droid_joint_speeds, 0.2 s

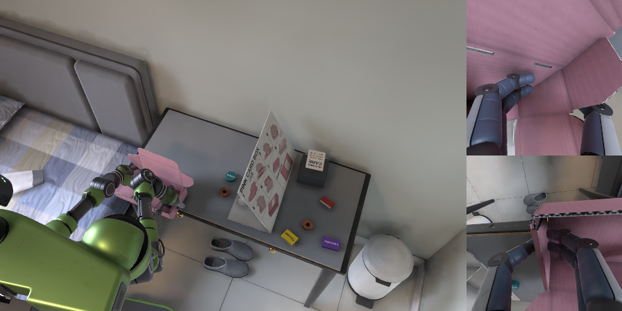R joints -22 14 69 -44 -104 -56, 524 -150 41, 14 -16 -98, 21 97 -12, 3, tips 0 -11 141, 12 10 144, -12 10 144. L joints -14 9 64 12 -9 -148, 627 17 34, 36 -57 -74, 93 30 22, 38, tips 0 32 145, 12 -22 141, -12 -25 146. Torso joints 686. Base. Camera -199 -528 1633, 54 10 -84, 20 -98 1

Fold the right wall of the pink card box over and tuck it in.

[0.01, 0.00, 0.01, -0.01, 0.00, -0.02, 1.00, 0.000, -0.052, 0.035, 0.000, 0.043, 0.023, 0.000, 0.042, 0.019, 0.00, 0.00, 0.00, -0.02, 0.00, 0.02, 0.72, 0.000, 0.008, 0.000, 0.000, 0.000, 0.000, 0.000, 0.000, 0.000, 0.000, 0.000, 0.000, 0.00]
